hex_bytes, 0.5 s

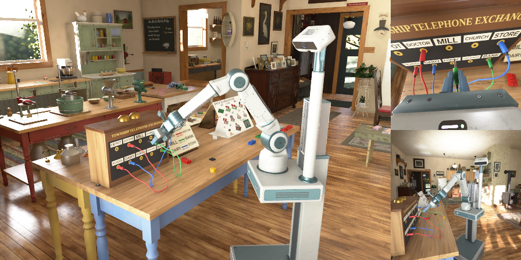R -223 534 1643, -57 68 47, 63 -1 77, 12. Base. Camera 746, 0 27 96, 100 1 0

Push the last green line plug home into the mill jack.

8BB7688FF8298137D9FEF800800800
